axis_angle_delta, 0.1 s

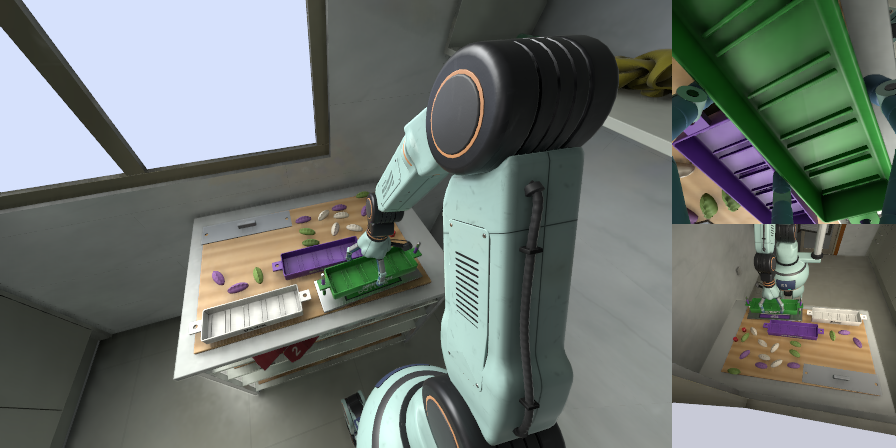R 377 -40 913, 2 3 -100, -53 85 1, 113, tips 0 -64 147, 61 35 146, -53 28 148. Base. Camera 44 185 1552, 62 -21 -76, -32 -95 0

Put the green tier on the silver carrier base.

position: -0.1 -0.1 -2.5; rotation: 0.91 -0.42 -0.04 0.5; gripper: 9.8; thumb: 0.0 0.6 0.0; index: -1.4 -0.8 0.2; middle: 0.9 -0.1 0.1
base: 0.0 0.0 0.0
